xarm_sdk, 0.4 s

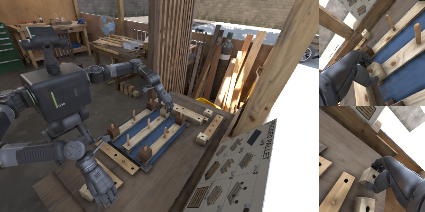R 629 -147 96, 0 0 -100, 100 0 0, 45, tips 15 17 124, 21 77 125, 4 77 125, -12 77 122, -28 73 109. L 475 434 101, 1 10 -99, -100 6 -1, 45, tips 15 -17 124, 21 -77 125, 4 -77 125, -13 -76 121, -28 -73 109. Base. Camera 944 -272 726, -48 66 -58, 78 62 5
right.set_servo_cartesian([628.7, -147.0, 96.2, -179.7, -0.1, 89.8])
right.set_gripper_position(399)
right.move_thumb(15.1, 16.8, 124.3)
right.move_index(21.2, 76.9, 125.4)
right.move_middle(3.8, 76.9, 125.3)
right.move_ring(-12.5, 76.8, 121.7)
right.move_little(-27.7, 73.4, 109.4)
left.set_servo_cartesian([474.5, 433.8, 101.0, -179.6, 5.9, -93.2])
left.set_gripper_position(395)
left.move_thumb(15.0, -17.4, 124.4)
left.move_index(20.7, -77.4, 125.3)
left.move_middle(4.2, -76.7, 125.4)
left.move_ring(-12.6, -75.7, 121.4)
left.move_little(-27.7, -73.4, 109.3)
base.move(0.0, 0.0, 0.0)

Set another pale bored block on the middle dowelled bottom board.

right.set_servo_cartesian([621.1, -133.3, 107.2, -179.6, 0.0, 90.8])
right.set_gripper_position(266)
right.move_thumb(15.3, 39.7, 119.3)
right.move_index(20.3, 65.7, 123.4)
right.move_middle(3.8, 69.9, 123.4)
right.move_ring(-12.3, 74.5, 121.4)
right.move_little(-28.0, 73.0, 109.4)
left.set_servo_cartesian([474.3, 433.9, 101.5, -179.6, 5.9, -93.2])
left.set_gripper_position(408)
left.move_thumb(15.0, -16.4, 124.4)
left.move_index(20.7, -78.6, 125.3)
left.move_middle(4.2, -77.9, 125.5)
left.move_ring(-12.6, -76.8, 121.4)
left.move_little(-27.7, -74.4, 109.3)
base.move(0.0, 0.1, 0.0)
